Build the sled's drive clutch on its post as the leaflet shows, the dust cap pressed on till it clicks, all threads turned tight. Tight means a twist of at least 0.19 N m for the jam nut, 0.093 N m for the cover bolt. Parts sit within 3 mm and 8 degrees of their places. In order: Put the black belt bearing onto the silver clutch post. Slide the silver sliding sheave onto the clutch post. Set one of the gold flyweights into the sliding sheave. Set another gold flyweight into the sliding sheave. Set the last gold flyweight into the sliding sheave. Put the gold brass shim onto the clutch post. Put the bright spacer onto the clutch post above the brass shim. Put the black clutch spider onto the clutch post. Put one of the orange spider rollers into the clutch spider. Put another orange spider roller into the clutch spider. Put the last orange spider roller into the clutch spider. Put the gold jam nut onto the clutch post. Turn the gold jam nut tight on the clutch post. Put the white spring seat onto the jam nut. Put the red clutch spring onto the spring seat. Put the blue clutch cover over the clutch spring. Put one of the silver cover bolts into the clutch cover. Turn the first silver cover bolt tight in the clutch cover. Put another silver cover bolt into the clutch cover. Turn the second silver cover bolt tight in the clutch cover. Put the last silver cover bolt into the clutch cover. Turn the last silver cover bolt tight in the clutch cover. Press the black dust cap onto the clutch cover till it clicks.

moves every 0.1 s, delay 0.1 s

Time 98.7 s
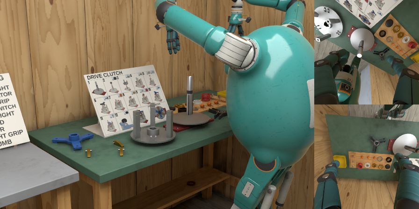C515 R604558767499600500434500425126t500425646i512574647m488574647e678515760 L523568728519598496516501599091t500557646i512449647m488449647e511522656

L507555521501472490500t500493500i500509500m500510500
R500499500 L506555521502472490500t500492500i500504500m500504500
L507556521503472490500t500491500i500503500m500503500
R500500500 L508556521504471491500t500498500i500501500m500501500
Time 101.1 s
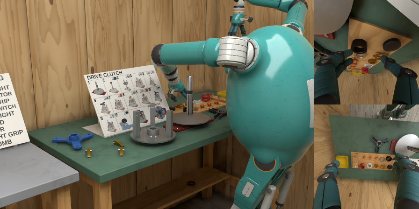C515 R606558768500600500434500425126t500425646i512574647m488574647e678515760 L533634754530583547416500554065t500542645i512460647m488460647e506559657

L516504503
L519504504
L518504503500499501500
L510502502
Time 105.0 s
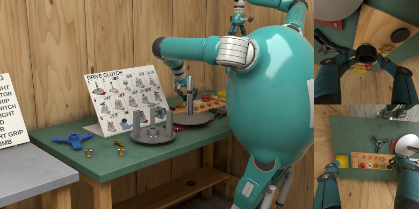C515 R606558768500600500434500425126t500425646i512574647m488574647e678515760 L541622752530583548416500554045t500531645i512469646m488469647e505546656

L499446475500501500500
L498449470
L497452466
L497455463t500490498m500509499
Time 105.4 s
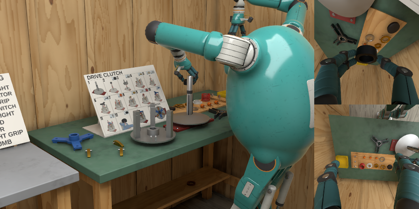C515 R606558768500600500434500425126t500425646i512574647m488574647e678515760 L540599741530583548416499554045t500531645i512469646m488469646e499529643

L497457460499501500500
L497462457
L497468456
L497483461500501499500
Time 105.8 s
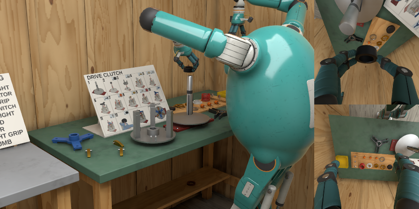C515 R606558768500600500434500425126t500425646i512574647m488574647e678515760 L539581723530583547416499554045t500531645i512469646m488469647e495519624

L497497469
L498509482t500492498i500505499m500508498
L499514494
L500511499
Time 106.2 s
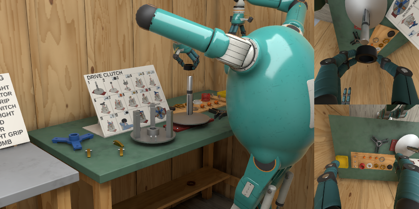C515 R606558768500600500434500425126t500425646i512574647m488574647e678515760 L538581711531583547417500555045t500531645i512469646m488469647e493520616

hold
hold
hold
L503501500498500501500
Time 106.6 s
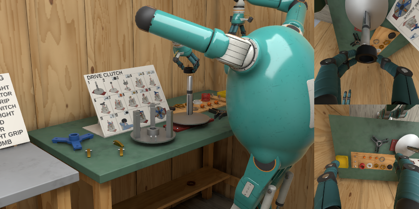C515 R606558768500600500434500425126t500425646i512574647m488574647e678515760 L538582711531583547417500555045t500531645i512469646m488469647e493520616

L505504500497500501500
L503509500
L501516500499500500500
L500525500
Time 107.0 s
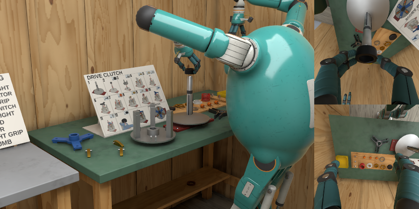C515 R606558768500600500434500425126t500425646i512574647m488574647e678515760 L539586711530584545417500555045t500531645i512469646m488469647e493521619

L500532500
L500534499
L500532499
L499526500
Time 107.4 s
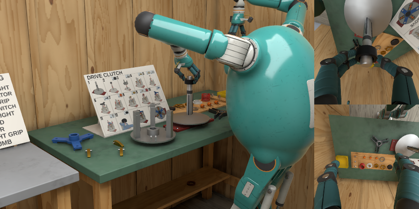C515 R606558768500600500434500425126t500425646i512574647m488574647e678515760 L539599711530584544417501555045t500531645i512469646m488469647e491527622

L499518500
L500509500
hold
hold
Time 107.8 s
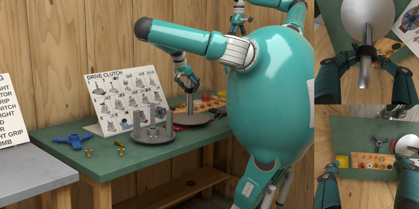C515 R606558768500600500434500425126t500425646i512574647m488574647e678515760 L539606711530584544417501555045t500531645i512469646m488469647e491530623

hold
L500504500500499500500
L500511500
L500520500
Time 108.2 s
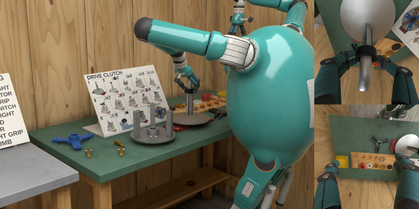C515 R606558768500600500434500425126t500425646i512574647m488574647e678515760 L539608711530584545416501554045t500531645i512469646m488469647e491531623

L500526500e499511507
L500531500e500514508
L500533500e499518508
L499531500e499519507
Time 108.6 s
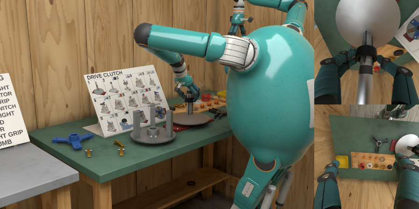C515 R606558768500600500434500425126t500425646i512574647m488574647e678515760 L539621711530584545416501555045t500531645i512469646m488469647e491538627

L500530499e499519506
L499521500t500491498i500506499e500513504
L500515499e501510503
L500510500e500507502
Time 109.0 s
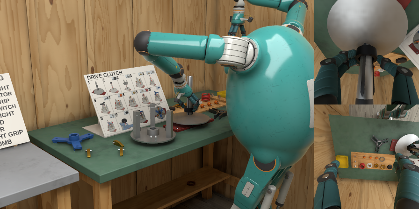C515 R606558768500600500434500425126t500425646i512574647m488574647e678515760 L539632711530584545416501555045t500531645i512469646m488469647e491544629

L500508500t500493499i500505499m500506499e500505502
L500506500t500498500i500502500m500502500
Lt500501500i500499500m500499500
L500499500t500502500i500498500m500498500
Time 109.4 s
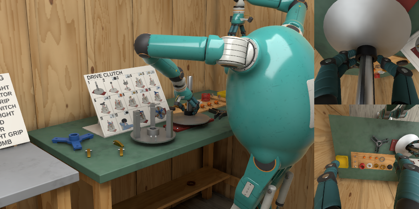C515 R606558768500600500434500425126t500425646i512574647m488574647e678515760 L539634711530584545416501554047t500533646i512468647m488468647e491546630

Lt500503500i500496500m500497500
Lt500504500i500495500m500496500
Lt500506500i500495500m500495500
hold
Lt500503500
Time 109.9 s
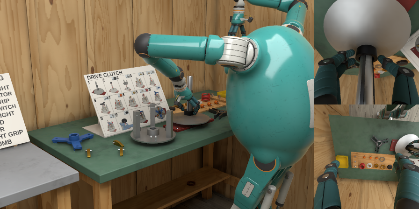C515 R606558768500600500434500425126t500425646i512574647m488574647e678515760 L539634711530584545416501554056t500537646i512463647m488464647e491546630

hold
hold
hold
L500491500
L500480500
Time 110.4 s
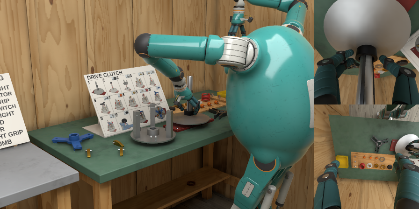C515 R606558768500600500434500425126t500425646i512574647m488574647e678515760 L539633711530584545416501554059t500539646i512462647m488463647e490545629

L500467500
L499459499e501473490
L495460494499501500500e501473485
L489466487498503501500t500502500i500497500m500497500
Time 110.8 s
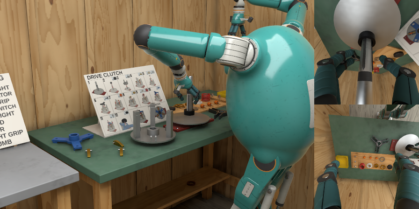C515 R606558768500600500434500425126t500425646i512574647m488574647e678515760 L538616710530585544416501555059t500539646i512462647m488463647e491534624

L478476475495507504500
L470483465492512507500t500502500
L466490459490515509500
L464495457489516510500
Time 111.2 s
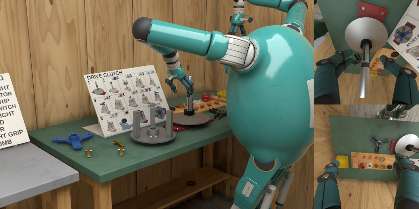C515 R606558768500600500434500425126t500425646i512574647m488574647e678515760 L526608696527591531426499567064t500541646i512460647m488460647e490529611

L463498456489516511500
L463500456490516512500e503489477
L463503456491516513500
L463504457491516513500
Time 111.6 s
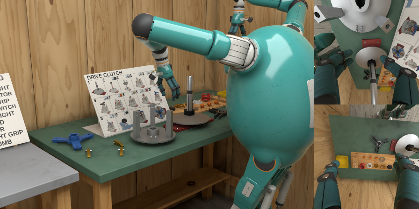C515 R606558768500600500434500425126t500425646i512574647m488574647e678515760 L510608676516598512445499583064t500541646i512460647m488460647e491525600

L467504461492514512500
L472503467494512511500
L480502476496509508500
L488502485498505505500
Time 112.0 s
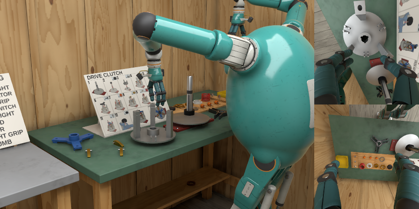C515 R606558768500600500434500425126t500425646i512574647m488574647e678515760 L498609661502600501461500592064t500541646i512460647m488460647e492525591

L494501493499502503500
hold
L500500500
hold
L500502500
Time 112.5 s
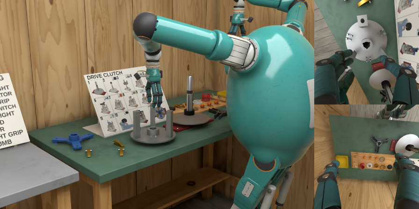C515 R606558768500600500434500425126t500425646i512574647m488574647e678515760 L496610659500600501463499593064t500541646i512460647m488460647e492525589

L501508501t500495500i500504500m500504500
L501516501499500499500t500498500i500502500m500502500
L501526501t500494499i500505499m500505499
L500533501t500501500i500501500m500500499e495511511
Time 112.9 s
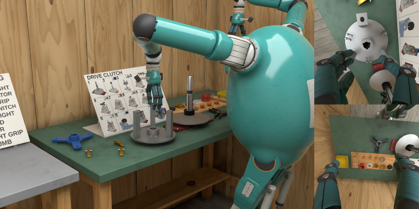C515 R606558768500600500434500425126t500425646i512574647m488574647e678515760 L497615659500600500463501593059t500538646i512462647m488462647e491528592

L500536500t500501500m500499500e495512511
L500536500
L500537500i500499500
L500534500
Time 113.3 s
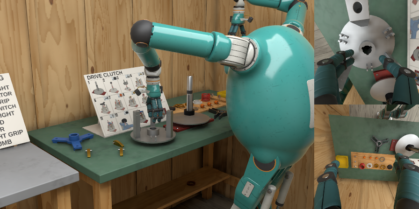C515 R606558768500600500434500425126t500425646i512574647m488574647e678515760 L497631659501600499463501593059t500539645i512462646m488462647e489535597

L500527499
L500518500
L500509500
hold
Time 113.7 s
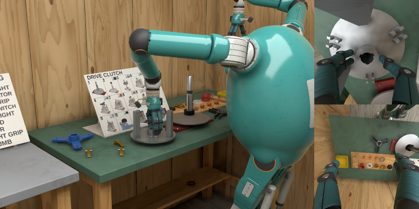C515 R606558768500600500434500425126t500425646i512574647m488574647e678515760 L497641659501600499463501593060t500539645i512462646m488462647e488540599

L500500500
Lt500496500i500504500m500504500
Lt500488500i500512500m500512500
Lt500488500m500512500
Lt500496500i500503500m500503500
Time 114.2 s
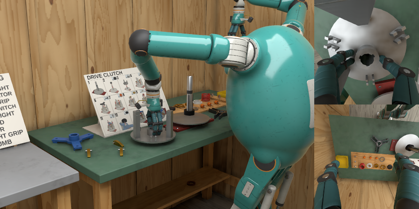C515 R606558768500600500434500425126t500425646i512574647m488574647e678515760 L497641659500600500463500593049t500534646i512468647m488467647e488540599

Lt500494498i500502499m500501499
Lt500485495i500510497m500507497
Lt500475491i500517495m500516495
Lt500476492m500515496
Lt500474492i500520495m500517496
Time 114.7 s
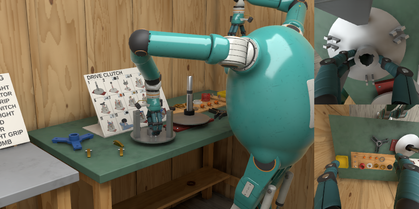C515 R606558768500600500434500425126t500425646i512574647m488574647e678515760 L497642660500600500463500593044t500532645i512469646m488471646e488540600

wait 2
L501489499
L501477499
L500460502e505477490
L501445503e507472488
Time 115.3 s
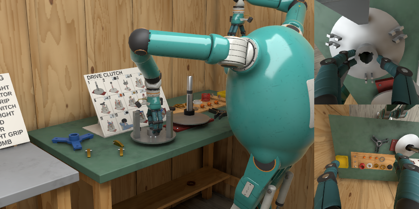C515 R605558768500600500434500425126t500425646i512574647m488574647e678515760 L497635659501600500463501593026t500520643i512476645m488477645e489534597

L504451503500499500500t500512505i500494503m500494503e507476490
L505454505e506480492
L505461506500499500500m500490504e505484496
L504482503e502493500
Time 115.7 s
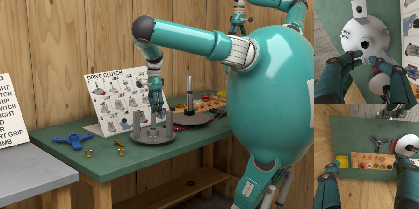C515 R606558768500600500434500425126t500425646i512574647m488574647e678515760 L498613661500600501462499592026t500521644i512479646m488478646e492525593

Le501497502
L500501500
hold
R500500500 L499500499t500507500i500493500m500494500
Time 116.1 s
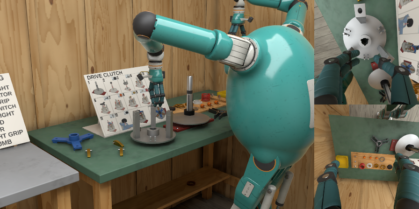C515 R606558768500600500434500425126t500425646i512574647m488574647e678515760 L499611662500600500461500592032t500525645i512476646m488476647e492524593

L497499497500502500500t500515500i500485500m500485500
L494499495500503500500t500516500i500484500m500485500
L493499494500503500500
L494499495500503500500
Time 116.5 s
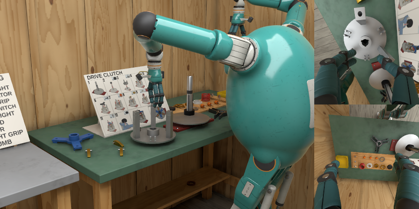C515 R606558768500600500434500425126t500425646i512574647m488574647e678515760 L497611660500600500464500593058t500538645i512463646m488463647e492525591

hold
hold
L501507499t500498500i500502500m500501500
L501516498500499500500t500497500m500502500
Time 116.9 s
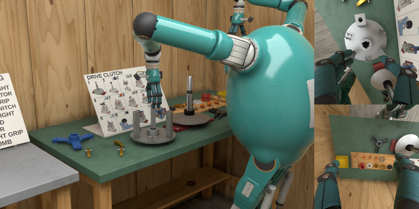C515 R606558768500600500434500425126t500425646i512574647m488574647e678515760 L496611659500600500466500594064t500542645i512460646m488460647e492525590

L501526498t500491500i500506500m500506500
L500534499t500497500i500502500m500502500
L500537500t500501500m500499500
L500537500i500499500m500498500e495515512
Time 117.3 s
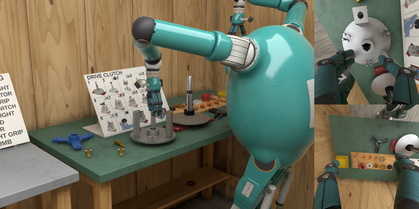C515 R606558768500600500434500425126t500425646i512574647m488574647e678515760 L497623658500600500465500594055t500536645i512463646m488464647e490531594

L500536500
L500534500
L500528500
L500518500
